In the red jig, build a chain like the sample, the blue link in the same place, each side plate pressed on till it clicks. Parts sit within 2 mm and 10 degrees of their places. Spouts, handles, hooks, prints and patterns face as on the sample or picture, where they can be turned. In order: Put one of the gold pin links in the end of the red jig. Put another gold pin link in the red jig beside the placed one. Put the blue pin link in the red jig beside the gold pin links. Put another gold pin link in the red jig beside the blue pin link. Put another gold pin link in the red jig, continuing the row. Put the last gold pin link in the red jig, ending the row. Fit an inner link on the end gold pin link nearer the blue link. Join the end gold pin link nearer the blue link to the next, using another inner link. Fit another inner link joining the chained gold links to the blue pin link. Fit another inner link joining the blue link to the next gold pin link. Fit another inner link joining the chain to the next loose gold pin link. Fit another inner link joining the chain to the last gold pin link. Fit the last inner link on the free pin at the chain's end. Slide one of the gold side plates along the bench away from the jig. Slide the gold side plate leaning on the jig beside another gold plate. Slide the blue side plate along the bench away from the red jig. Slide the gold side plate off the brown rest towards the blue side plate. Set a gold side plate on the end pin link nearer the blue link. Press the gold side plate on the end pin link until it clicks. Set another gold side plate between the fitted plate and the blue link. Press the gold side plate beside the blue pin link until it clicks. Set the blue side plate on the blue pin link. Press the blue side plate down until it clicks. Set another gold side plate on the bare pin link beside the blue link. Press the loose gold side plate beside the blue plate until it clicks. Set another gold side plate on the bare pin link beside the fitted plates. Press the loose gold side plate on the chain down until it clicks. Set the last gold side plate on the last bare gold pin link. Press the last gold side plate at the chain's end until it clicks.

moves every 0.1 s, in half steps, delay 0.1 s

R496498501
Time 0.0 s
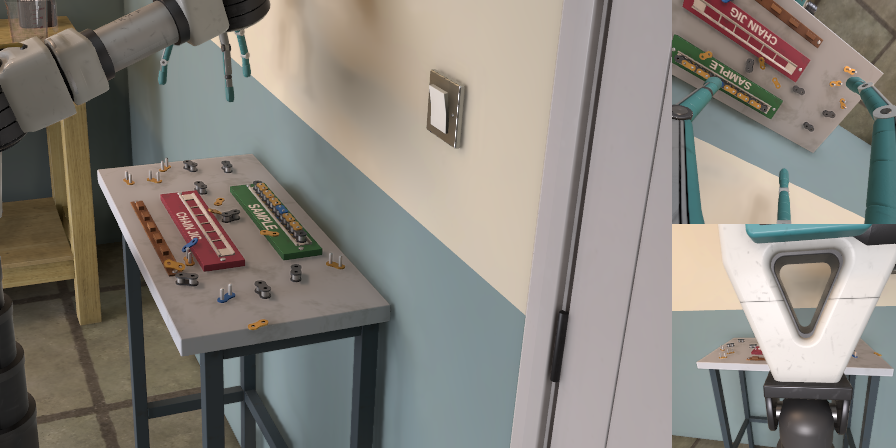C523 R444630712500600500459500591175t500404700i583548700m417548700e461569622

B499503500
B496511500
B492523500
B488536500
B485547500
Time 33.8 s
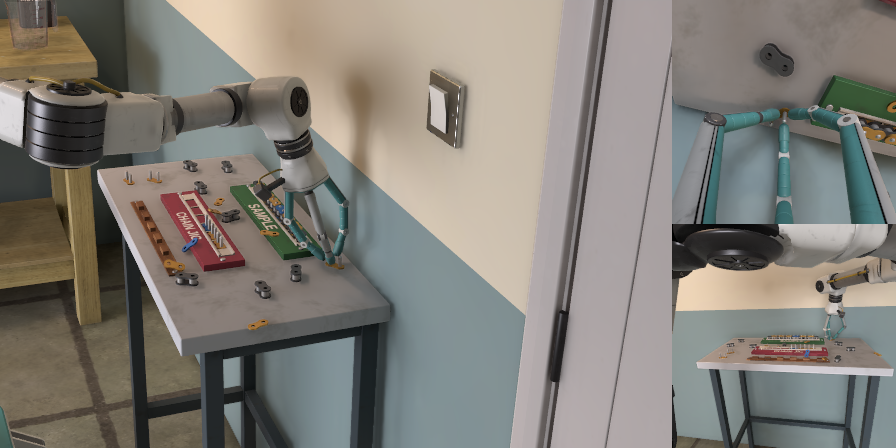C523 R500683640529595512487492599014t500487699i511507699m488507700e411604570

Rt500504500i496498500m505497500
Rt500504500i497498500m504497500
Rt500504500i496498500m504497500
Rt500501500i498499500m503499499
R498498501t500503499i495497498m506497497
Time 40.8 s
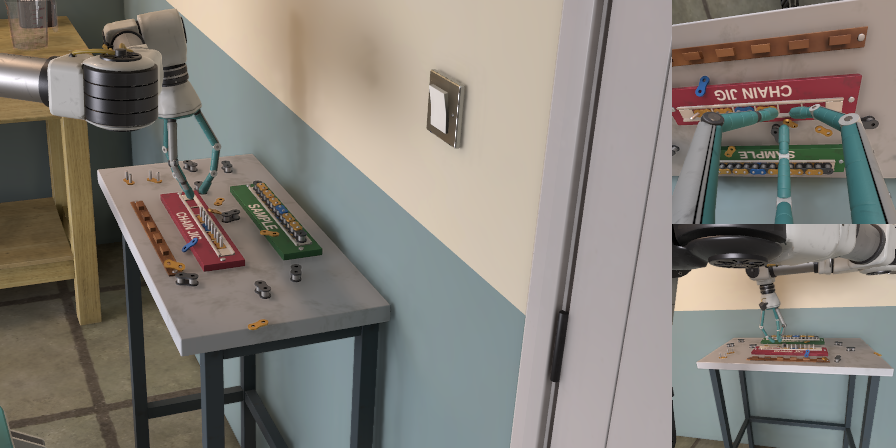C523 R436673686515599496518501598019t500484699i514508700m486508700e425600598

R463490543496454506500
R461492544495454504500
R461492544495452504500
R461494544495452504500
R461494544496454506500
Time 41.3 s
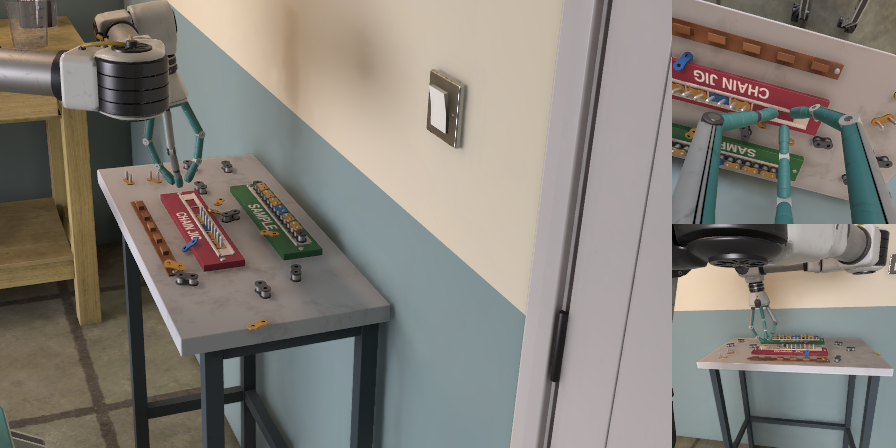C523 R428672695513599497483505598019t500484699i514508700m486508700e427599607

R461496544496454506500
R461496544496454506500e507492538
R461496544496452506500
R461496544498452505500
R461498544498454505500
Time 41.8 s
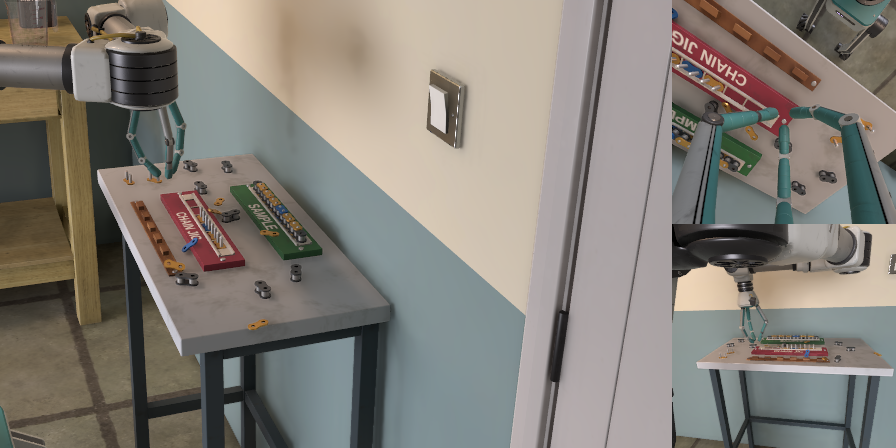C523 R420671704509600498451506587019t500484699i514508700m486508700e429597616

R461500544498454505500
R461500544498454505500
R461500544497452503500
R461500544497452503500
R461500544500454504500
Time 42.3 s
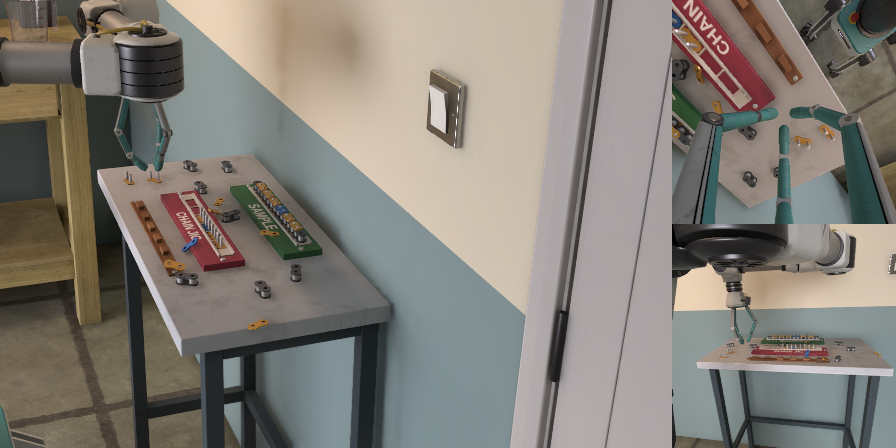C523 R413671713506600499425506565019t500484699i514508700m486508700e430598626

R461500544500454504500
R463502543500454504500
R463504543500452504500
R461506544500452504500
R463508543500454504500e496502543
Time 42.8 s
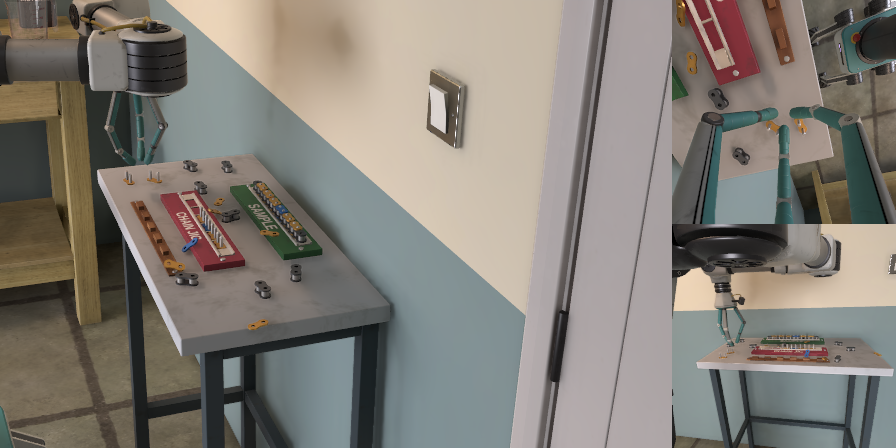C523 R405672722503600500407503536019t500484699i514508700m486508700e429599636

R464510540500456504500
R466512538500458504500
R471516531501462504500
R477518524501468502500
R486520514501478502500
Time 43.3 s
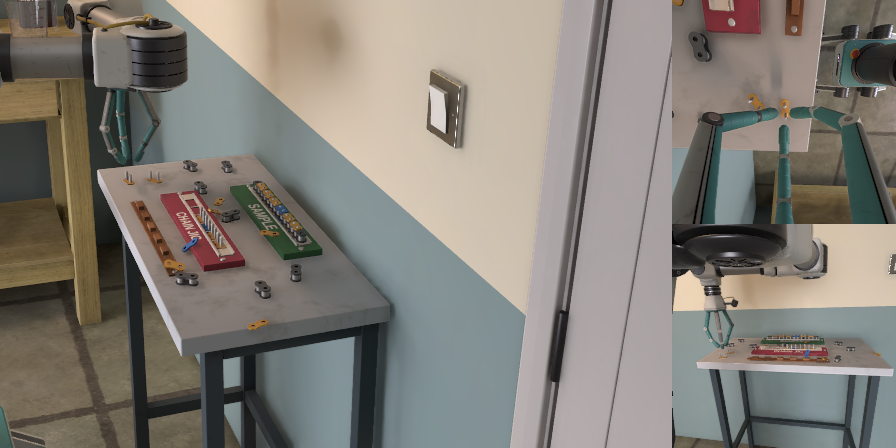C523 R399675729500600500400500508019t500484699i514508700m486508700e428600643

R492520507500486500500
hold
hold
hold
hold
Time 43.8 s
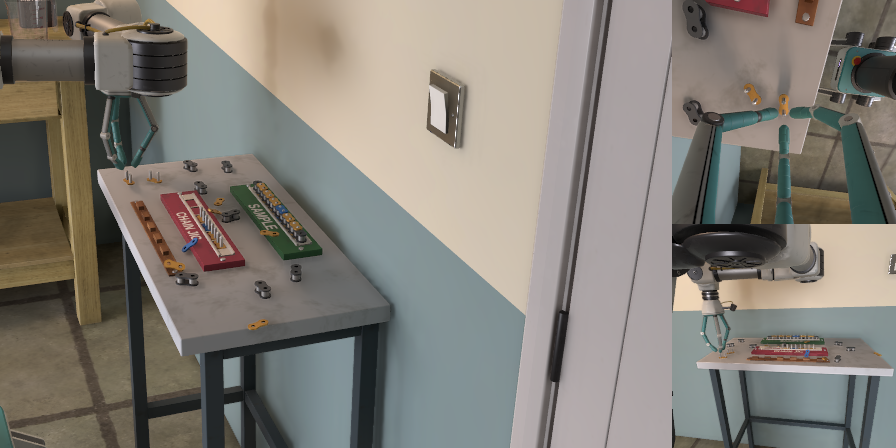C523 R397678731500600500400500498019t500484699i514508700m486508700e428602645

R499508503t500501500i498499499m502499499
R499518503502498499500t500504499i494497498m506496498
R499526503t500501500i498499500m502499500
R496526501t500502500i498499500m502499500
R498518501500500500500t500503499i497498499m503498499
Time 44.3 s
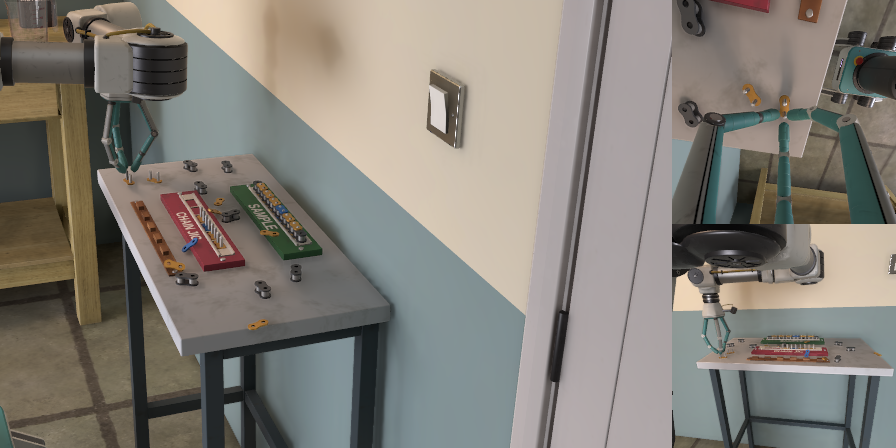C523 R397682731500600501400500497012t500486699i510506699m490506699e428605644

R498512501t500500501i501501500m499501500
Rt500499501
Ri503502501m497502501
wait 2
Rt500505500i497498501m503498501
hold
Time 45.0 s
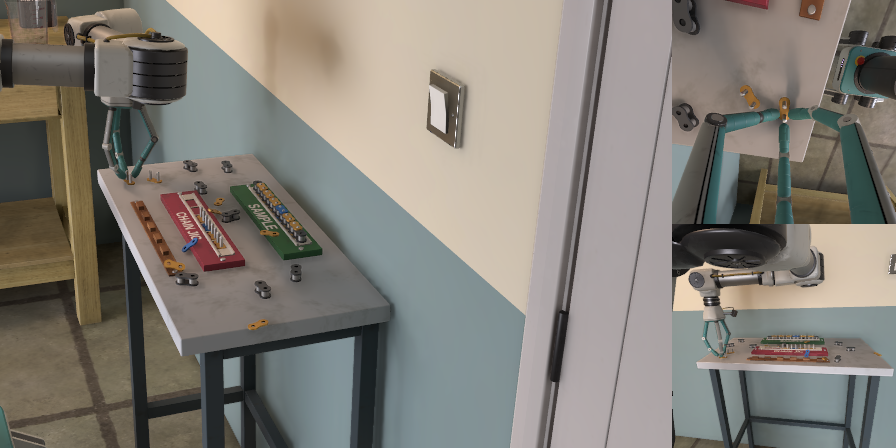C523 R397684731500600500400500497013t500487700i511507699m489507699e428606644

Rt500506500i496498500m504497500
Rt500506500i495497500m505497500
Rt500506500i495497500m505497500
Rt500502499i497498499m503498499
Rt500504497i494496496m507496496
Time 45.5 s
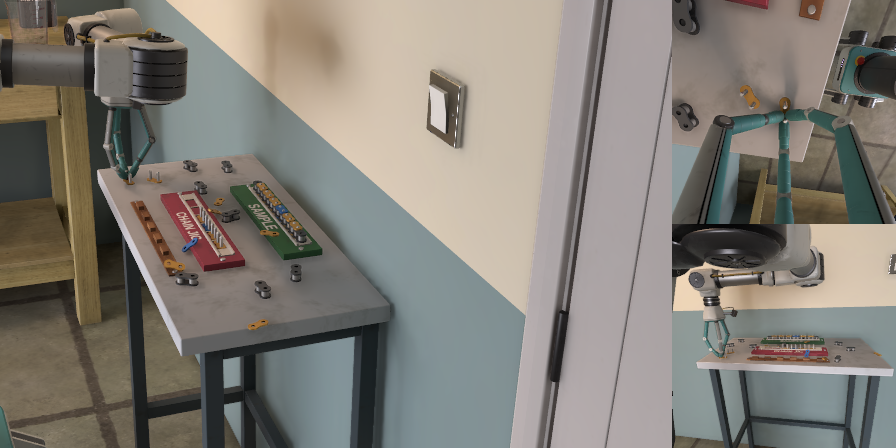C523 R397684731500600500400500497003t500494701i507505701m493504701e428606644

hold
R496492501i494497497m506497497
R498480501t500504499
R504462494500502500500
R516446481500504500500
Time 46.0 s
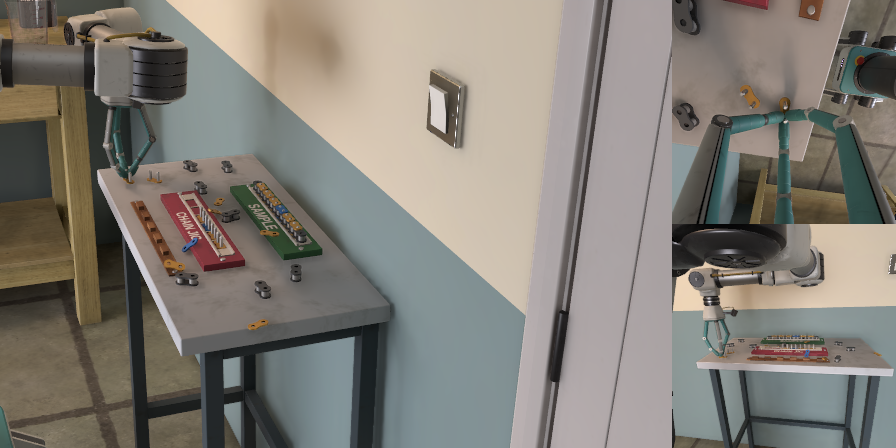C523 R397682731500600500400500497002t500494699i507504699m493504700e428605644

R537442459500508500500
R560448435500508500500
R578460415500510500500e508474391
R590472401498510501500
R594484395497512499500
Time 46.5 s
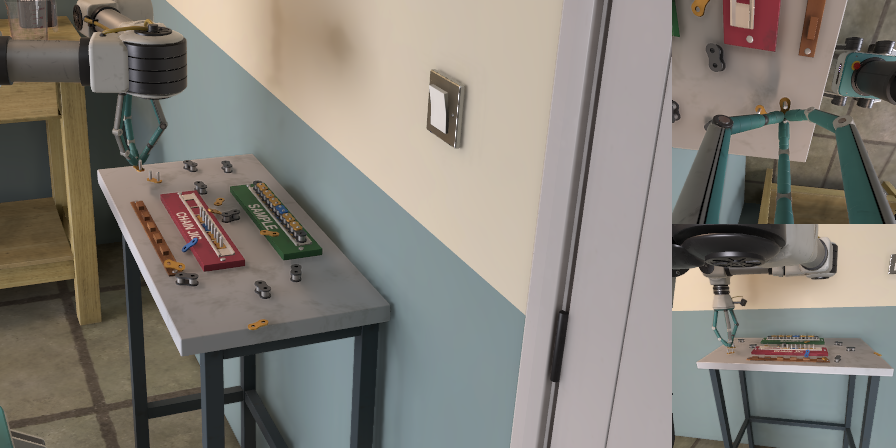C523 R408672720500600501400500502002t500494699i507504699m493504700e430599627

R596494395497512499500
R595500397499512498500
R592506401500510500500
R584514408500510500500e479506405
R570522422500508500500e479506422
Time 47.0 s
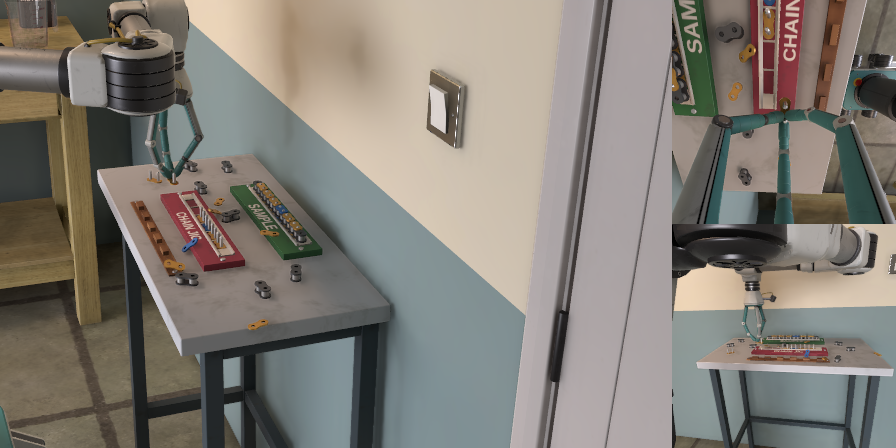C523 R429672698500600501401499511002t500494699i507504699m493504700e427600604

R550528443499506498500
R530530467497504499500
R512526487
hold
R498504501499500498500
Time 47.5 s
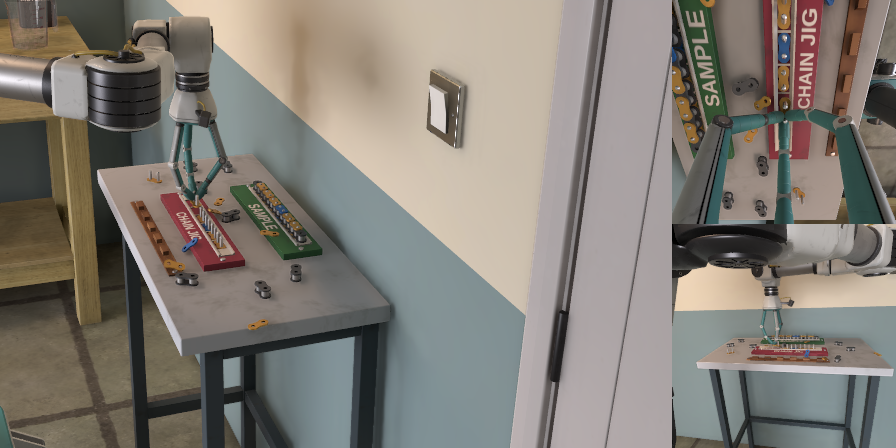C523 R438678688499600500401499514002t500494699i507504699m493504700e425601598

hold
hold
hold
R497504503492500497500
R497508508487500494500
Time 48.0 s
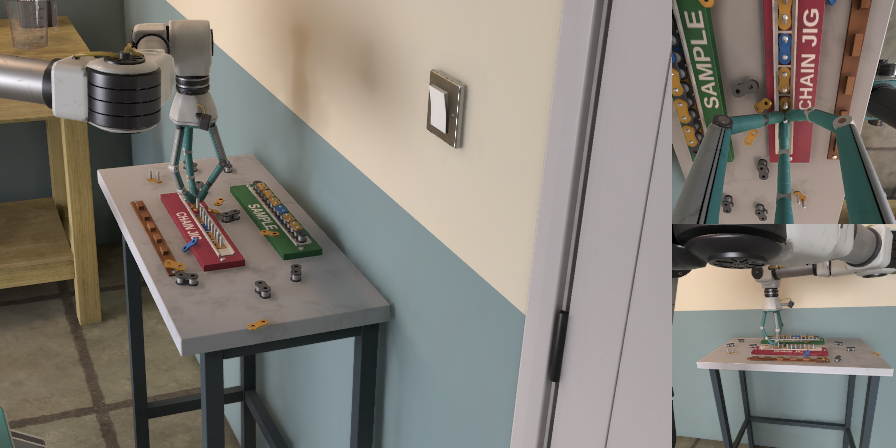C523 R438678688500600500401500514002t500494699i507504699m493504700e425602598

R497510508487500494500i494498498
R498508505
R497504503
R496502501502500499500
R498502501508500503500
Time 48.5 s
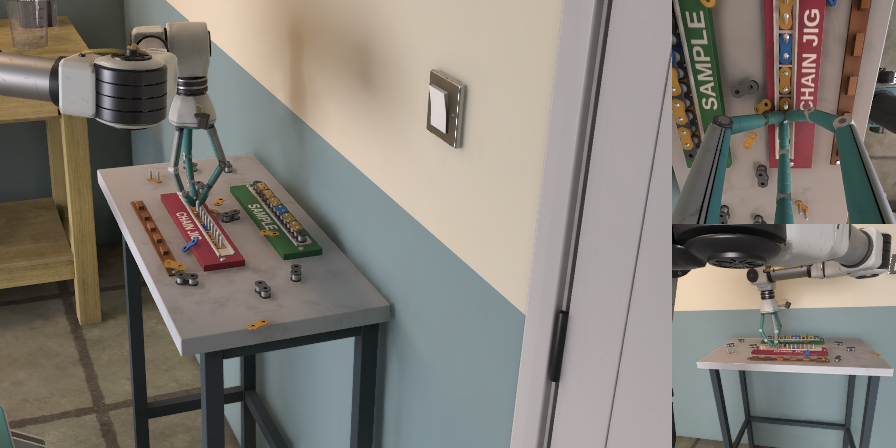C523 R438680689503600494401503514002t500494699i507505699m493504700e426602602

R500502496513500506500
R500500496513500506500
R499500496
hold
hold
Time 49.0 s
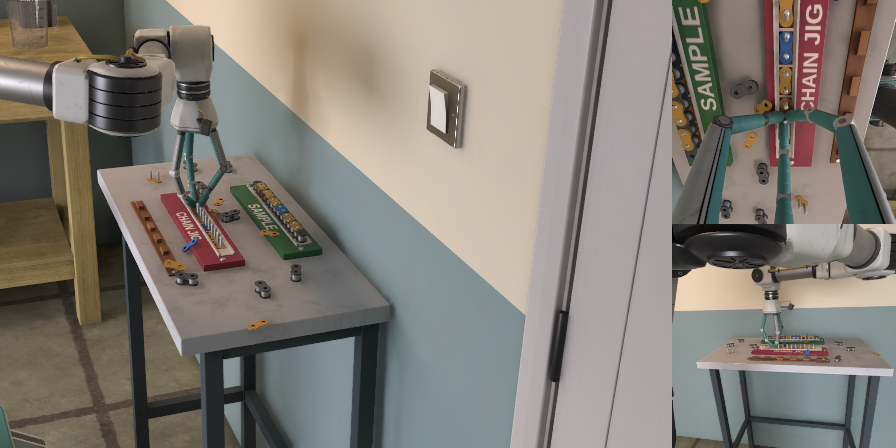C523 R438681688500600500401500514002t500494699i507505699m493504700e425603598

R496498501t500502499i496498498m505498498
Rt500501500i498499500m502499500
R496496501t500499500i501500500m499500500
Rt500499500i501501500m499501500
Rt500498500i502501500m498501500
R498496501t500497500i502501500m498501500
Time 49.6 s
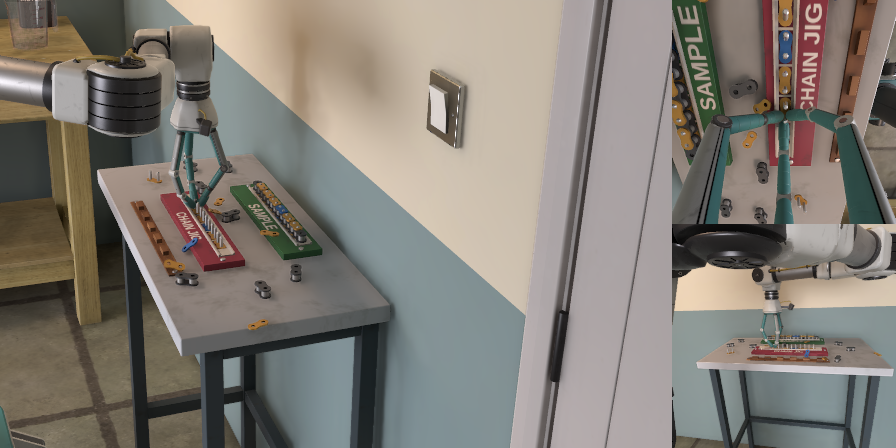C523 R438681688500600501401500514006t500492699i509505700m491505700e425603598

R496486501500498500500t500494500i505503500m495503500
R496474506500494500500t500493500
R486462519499488498500
R476456536499480498500
R458458562500472500500
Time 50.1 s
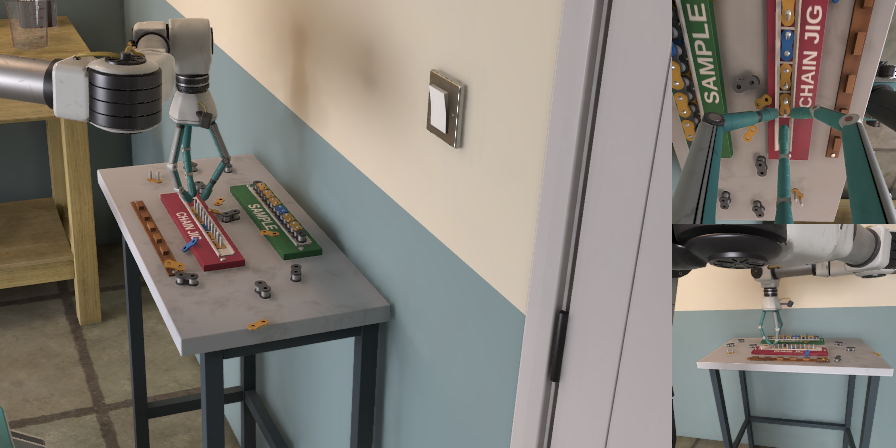C523 R436676691500600500400500508019t500484699i514508700m486508700e426601600

R445464583500466500500
R434476598500460500500e519486589
R429484606500458500500e517488601
R424492612500456500500e513492607
R424498612500456500500
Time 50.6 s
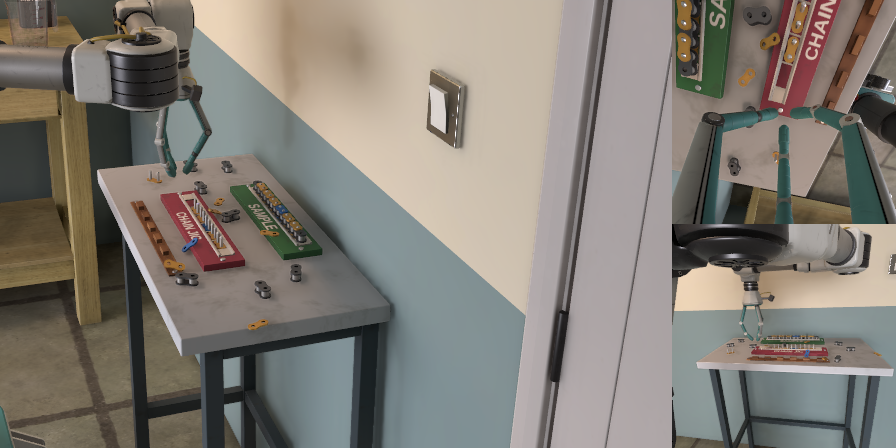C523 R425671708500600500401500484019t500484699i514508700m486508700e429598614

R427504609500458500500
R431510601500460500500
R441518584502464499500
R453526566502470499500
R469530541502480499500
